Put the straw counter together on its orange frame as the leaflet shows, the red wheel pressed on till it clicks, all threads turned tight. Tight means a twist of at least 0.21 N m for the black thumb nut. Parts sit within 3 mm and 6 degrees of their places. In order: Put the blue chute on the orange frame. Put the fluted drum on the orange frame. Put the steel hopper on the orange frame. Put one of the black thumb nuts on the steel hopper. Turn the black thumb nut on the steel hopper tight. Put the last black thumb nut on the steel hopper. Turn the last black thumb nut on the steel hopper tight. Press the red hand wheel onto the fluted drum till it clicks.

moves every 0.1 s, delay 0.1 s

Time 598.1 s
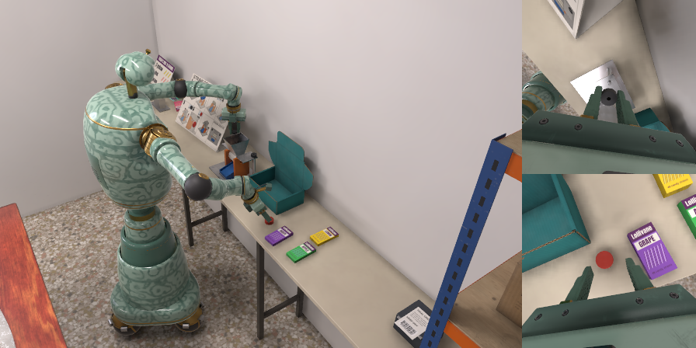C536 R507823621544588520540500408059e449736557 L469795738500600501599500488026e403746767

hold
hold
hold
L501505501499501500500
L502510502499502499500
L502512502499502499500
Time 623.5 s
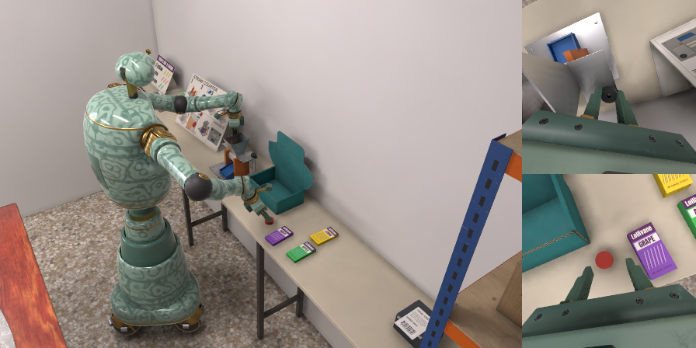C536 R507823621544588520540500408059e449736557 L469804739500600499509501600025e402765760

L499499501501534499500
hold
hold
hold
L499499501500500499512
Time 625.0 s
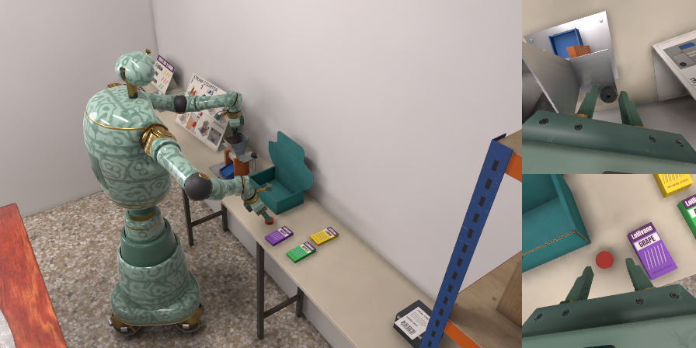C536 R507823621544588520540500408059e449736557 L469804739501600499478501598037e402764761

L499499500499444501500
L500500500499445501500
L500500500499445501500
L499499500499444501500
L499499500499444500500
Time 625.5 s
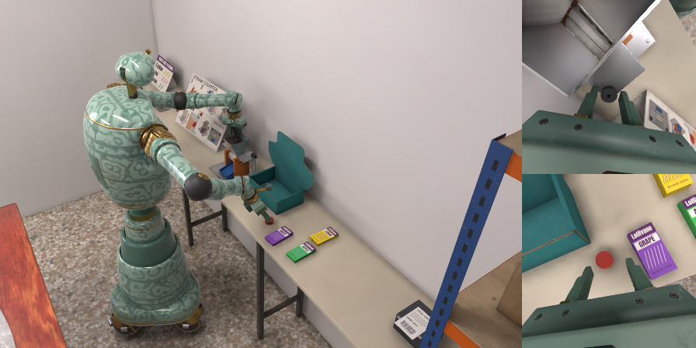C536 R507823621544588520540500408059e449736557 L469804739501600499406501534037e402761763

L500499500499444500500
L500500500499445501500e500494502
L500499500499445501500
L499499499499444501500
L499499500499444501500
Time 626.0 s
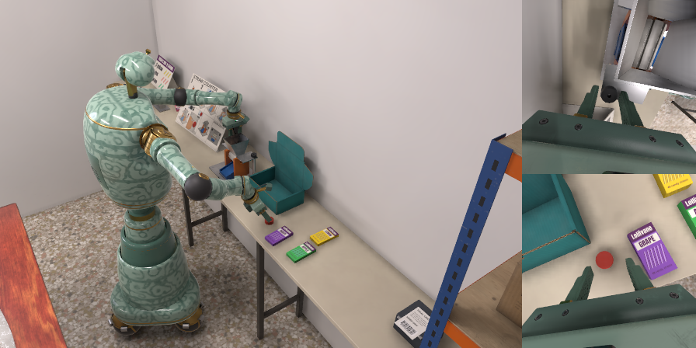C536 R507823621544588520540500408059e449736557 L469804739501600499421500439037e402756765

L499499500499445500500
L500499500499444500500
L500500500498444501500
L500500501498444501500
L499499501499444501500
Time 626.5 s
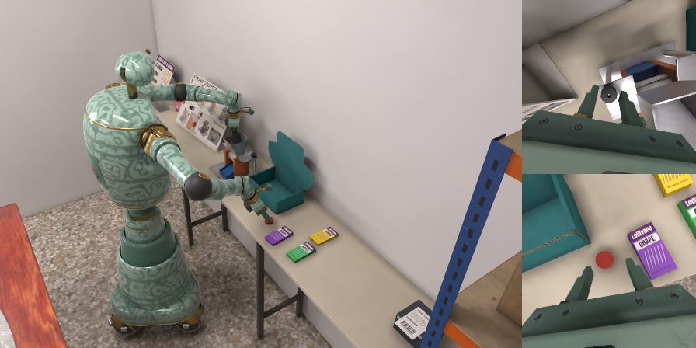C536 R507823621544588520540500408059e449736557 L469803739501600499510499401037e402751767

L499498500499445500500e500493502
L500499499499445500500
L500500499499444501500
L500500500499444501500
L499499500499456500500
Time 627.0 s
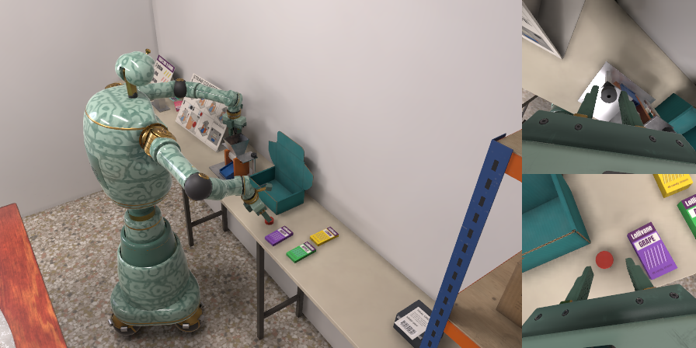C536 R507823621544588520540500408059e449736557 L469803739501600499589499455037e402746768

L499499500500478500500
L499499500500494500500
hold
hold
L499500499500500500477
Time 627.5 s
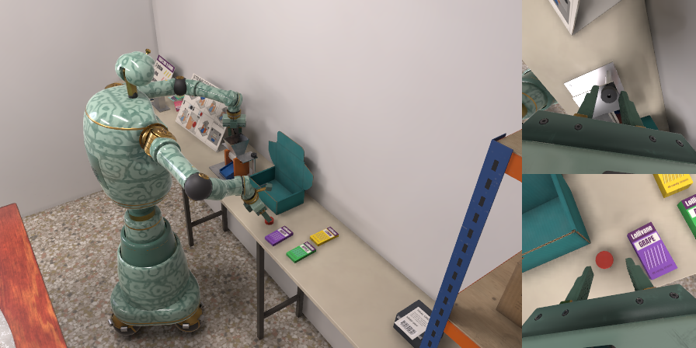C536 R507823621544588520540500408059e449736557 L469803739501600499600499494037e403744768

L499500499500504500500
L499500498500523500500
L499500498500543500500
L499500499501554499500
L499500499501556499500
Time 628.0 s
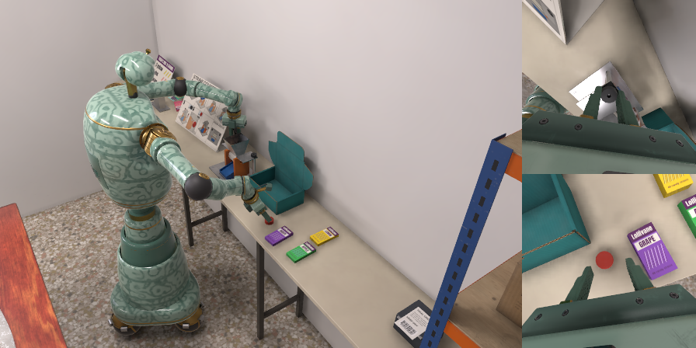C536 R507823621544588520540500408059e449736557 L469803739501600499593499464026e402745768

L499500499501556499500
L499500499501556500500
L498500499501556500500
L498500499501556499500
L498500499501557499500
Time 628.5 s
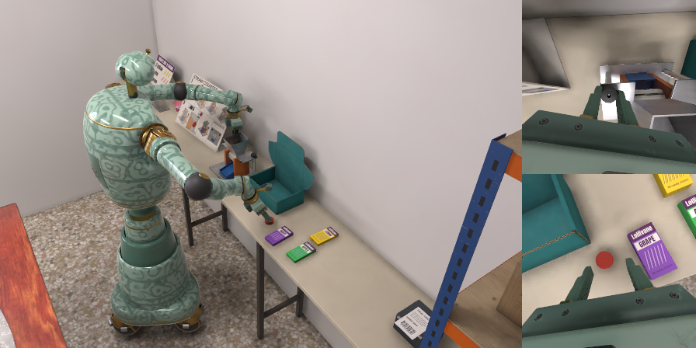C536 R507823621544588520540500408059e449736557 L469803739501600499521499402026e402750767

L498500499501556499500
L498500499502556500500
L498500499502556499500e500512495
L498500499501557499500
L499500499501557499500
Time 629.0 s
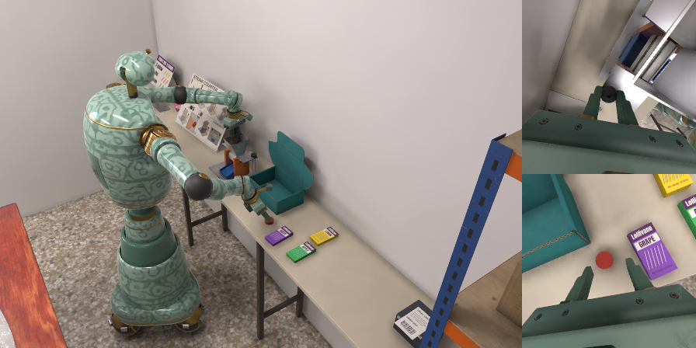C536 R507823621544588520540500408059e449736557 L469803738501600499429500430026e402755766

L499500499501556499500
L499500500501556499500
L499500500501556498500
L499500500501556498500
L499500500501556498500e499512495
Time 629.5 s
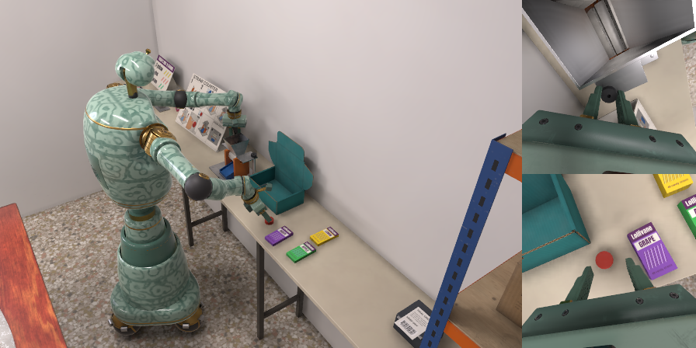C536 R507823621544588520540500408059e449736557 L469803738500600499403500523026e402760763

L499500500501556499500
L499500499501555499500
L499500499501555499500
L499500499500549499500
L499500499500542499500
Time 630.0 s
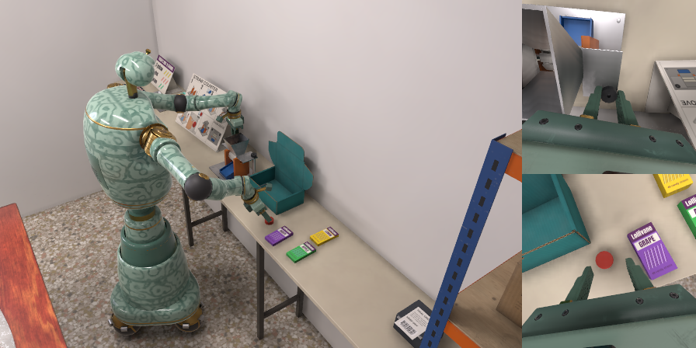C536 R507823621544588520540500408059e449736557 L469803739501600499467501594026e402764761

L499500499501536499500
L499500499501533500500
L499500499501530500500e500506494
L499500499500526500500
L499500499500516500500
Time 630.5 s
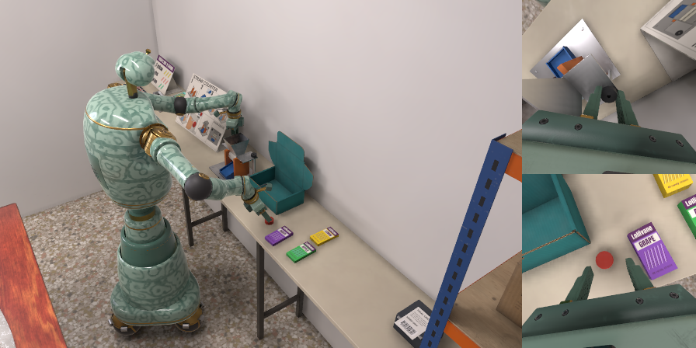C536 R507823621544588520540500408059e449736557 L469803739501600499532500595026e402767759

hold
hold
L499500499500509499500
L499500499500517499500
L499500499501521500500
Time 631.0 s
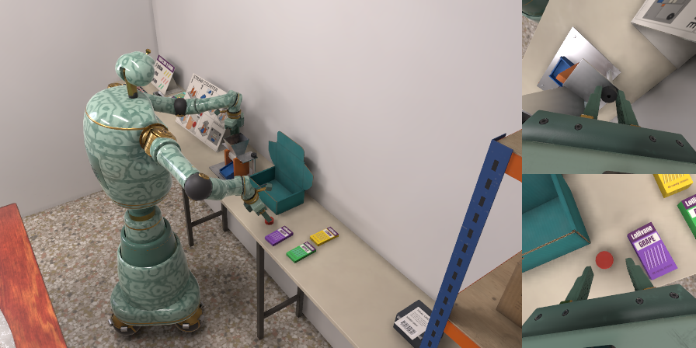C536 R507823621544588520540500408059e449736557 L469803739501600499549500587026e402768758

L499500499501520500500
L499500499500513500500
hold
hold
L499500499500499499511
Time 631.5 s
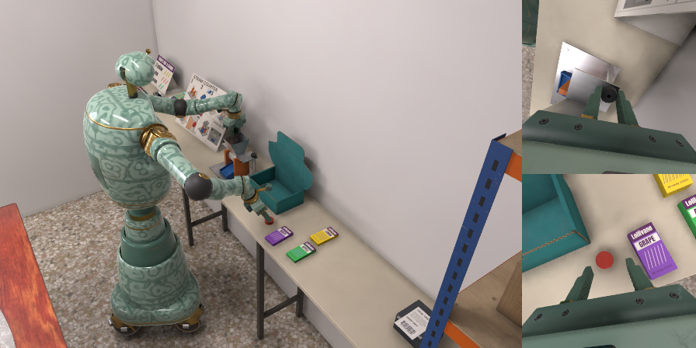C536 R507823621544588520540500408059e449736557 L469803739501600499571500571026e402768757

hold
L499499500500496500500
L499499500499478501500
L500500500499458501500
L500500500499448500500
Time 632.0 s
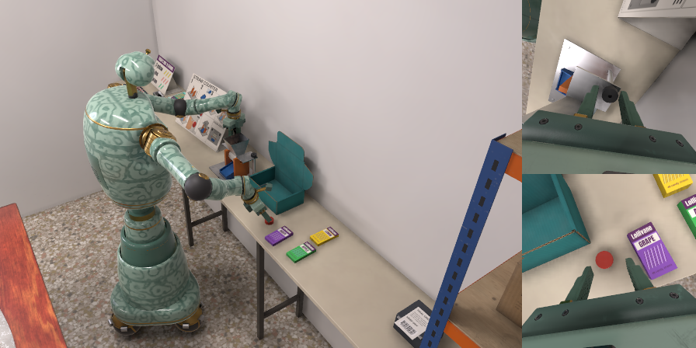C536 R507823621544588520540500408059e449736557 L469803738501600499561500579037e402768758

L500499500500446500500e500496504
L499499500499446501500
L499499500499446501500
L500499501499446501500
L500499500499449500500
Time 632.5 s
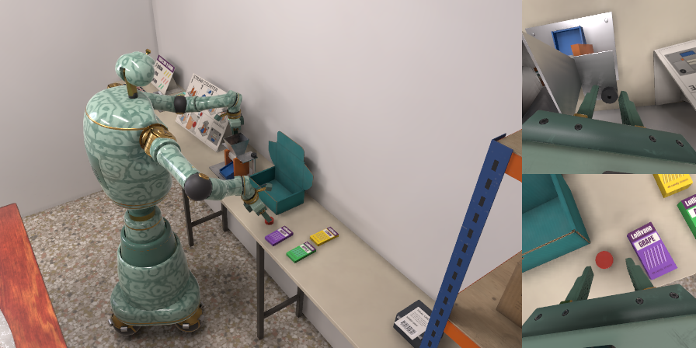C536 R507823621544588520540500408059e449736557 L469803738501600499470501595037e402765760

L500499500499467500500
L499500500500487500500
hold
hold
L500499500500501500477
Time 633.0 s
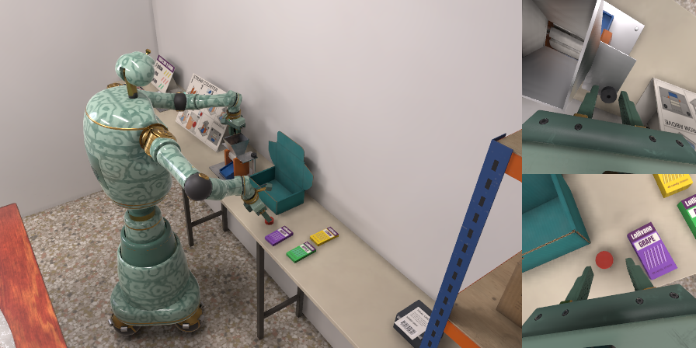C536 R507823621544588520540500408059e449736557 L469804738501600499428501570037e402762762

L500499501500502500500
L500499501500509500500
L500499501500517500500
L500499501500521500500
L500499501500520500500
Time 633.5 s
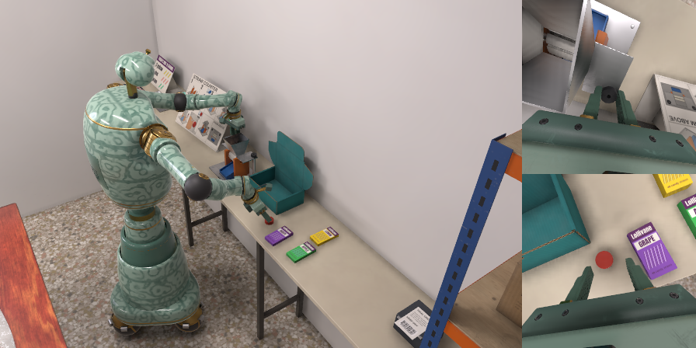C536 R507823621544588520540500408059e449736557 L469804738501600499438501578026e402763762

L500499501500513500500
hold
hold
L500499501501509499500
L500499501501518499500
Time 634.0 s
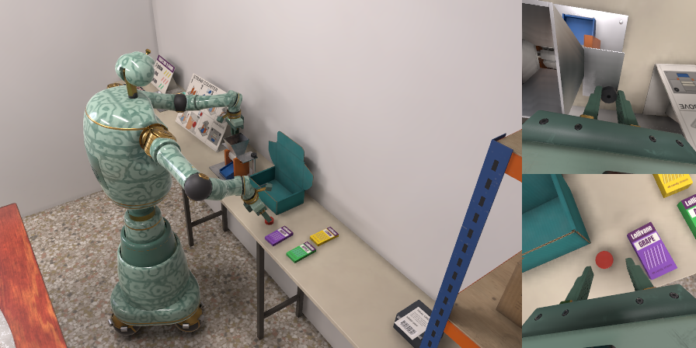C536 R507823621544588520540500408059e449736557 L469804738501600499454501589026e402763761

L500499501501522499500
L500499501501520500500e501505495
L500499500501513500500
hold
hold
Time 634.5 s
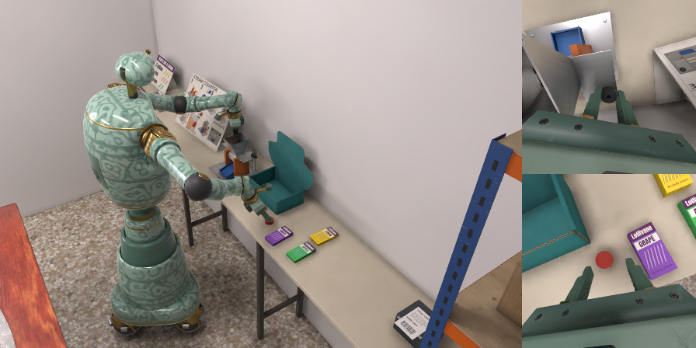C536 R507823621544588520540500408059e449736557 L469804739500600499483501598026e402765760

hold
L500499500500500499511
hold
L500500500
hold
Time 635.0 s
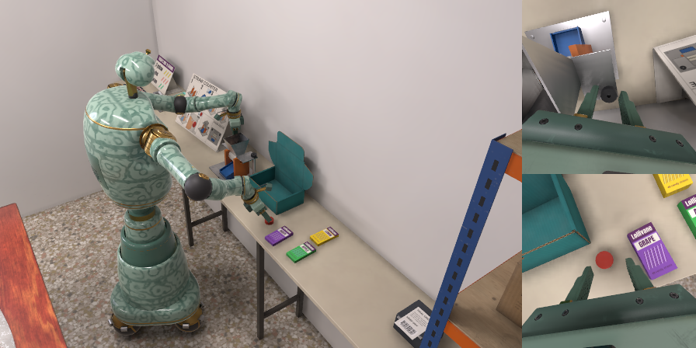C536 R507823621544588520540500408059e449736557 L469803739501600499484501599037e402765760

L500500500500497500500
L499499500500478501500
L499499500499457501500
L500500500499446501500
L500499500499444500500
L499499500499444501500
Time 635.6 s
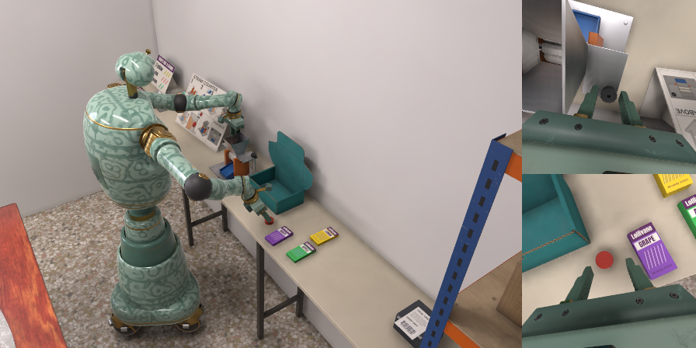C536 R507823621544588520540500408059e449736557 L469804739501600499438501578037e402763761

L499499501499445501500
L500500500499445501500e500494503
L500499500499445500500
L500499500499444501500
L499499500499444501500
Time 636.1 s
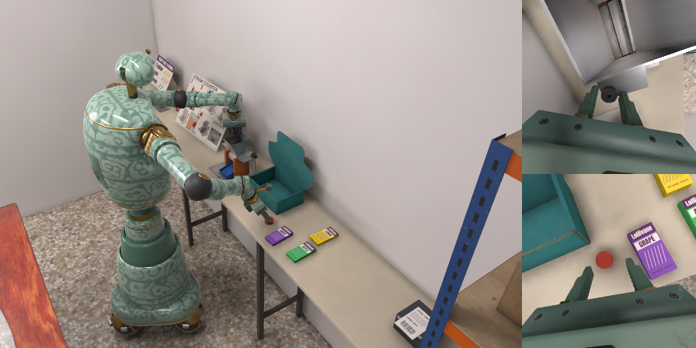C536 R507823621544588520540500408059e449736557 L469804739501600499401501490037e402759764

L499499500499444501500
L499500500499444501500
L500499500499445501500e500493502
L500499500499445500500
L500499499499444500500
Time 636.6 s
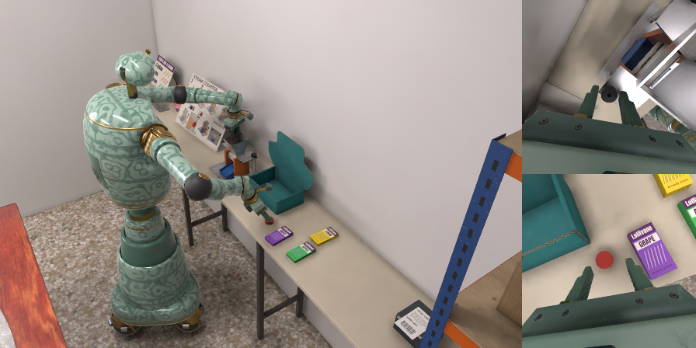C536 R507823621544588520540500408059e449736557 L469804739501600499456500410037e402754766

L499500500499444501500
L499500500499444501500
L500499500499445500500
L500499500499445500500
L499499500498444500500
